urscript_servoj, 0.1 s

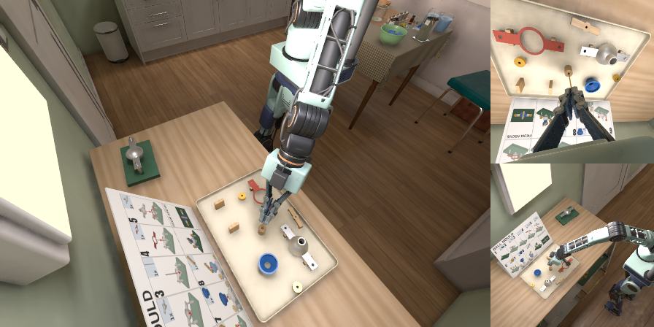R joints -58 48 -14 90 -1 20 26, 503 460 120, 38 18 -91, -43 90 -1, 2. Torso joints 449. Base. Camera 698 635 695, -33 -49 -80, -85 53 3
servoj([-1.0066, 0.8295, -0.2373, 1.5734, -0.0223, 0.3561, 0.4509])
rq_move(252)
set_torso([0.449])
set_base([0.000, 0.000, 0.0000])

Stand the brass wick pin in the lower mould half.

servoj([-1.0028, 0.8097, -0.2318, 1.5768, -0.0211, 0.3706, 0.4459])
rq_move(255)
set_base([0.000, 0.000, 0.0002])
